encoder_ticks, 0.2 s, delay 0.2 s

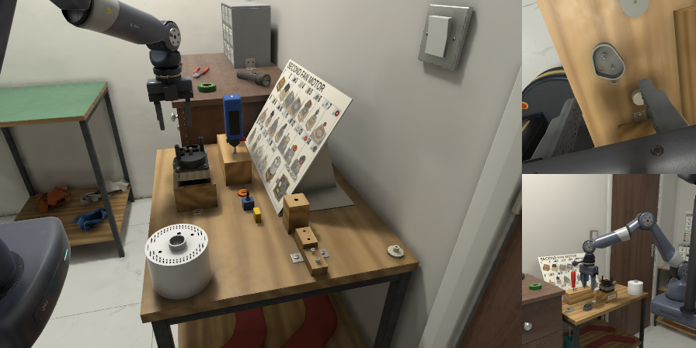R joints -51 46 64 0 69 -40, 403 428 136, 0 0 -100, 100 3 0, 61. Torso joints 476. Base. Camera 435 -463 468, 20 85 -50, 97 -23 -1
1465,2573,2779,2047,2836,1591,61,476,0,0,2048

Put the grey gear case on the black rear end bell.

1460,2630,2819,2049,2736,1370,61,476,0,0,2048
